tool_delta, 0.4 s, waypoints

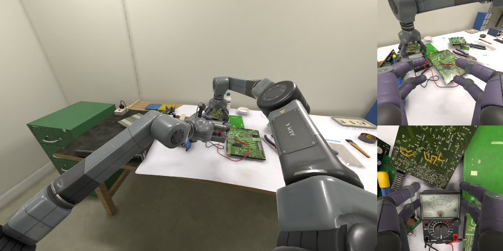R 185 467 853, 4 98 20, 98 0 -19, 87, tips 22 -53 176, 22 53 176, -22 55 176, -22 -55 176. L 119 315 523, 66 34 68, 72 0 -70, 63, tips 22 41 167, 22 -41 168, -22 -41 168, -22 41 168. Camera 505, 0 51 86, 100 0 0

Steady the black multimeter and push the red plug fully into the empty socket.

R505500501500500500537t500482500i500519500m500477501r500523501 L500500500500500500501t500501500i500500500m500500500r500500500
